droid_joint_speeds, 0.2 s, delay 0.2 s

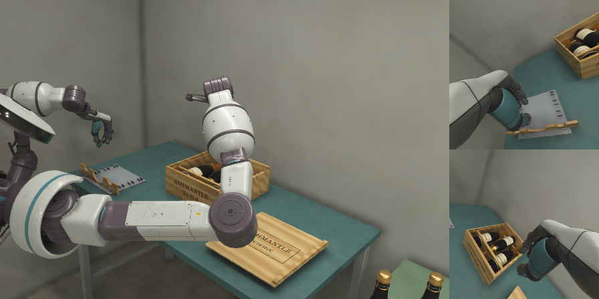R joints 148 78 -75 110 88 -79 24, 675 -425 392, 17 4 -98, 97 17 18, 25, tips 21 35 153, 30 81 154, 5 81 154. L joints 148 53 -96 120 72 -78 67, 715 160 226, 3 2 -100, -100 4 -3, 22, tips 21 -36 153, 30 -79 154, 5 -79 154. Torso joints 281. Base. Camera -660 -1019 930, 85 37 -38, 41 -91 4

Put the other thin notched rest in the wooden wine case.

[0.00, 0.00, 0.00, 0.00, 0.00, 0.00, 0.00, 0.78, 0.000, 0.000, 0.000, 0.000, 0.000, 0.000, 0.000, 0.000, 0.000, -0.27, 0.05, -0.13, 0.09, -0.19, 0.46, -0.33, 0.86, 0.000, -0.009, 0.000, 0.005, 0.001, 0.000, 0.005, -0.001, 0.000, 0.001, 0.000, 0.000, 0.00]
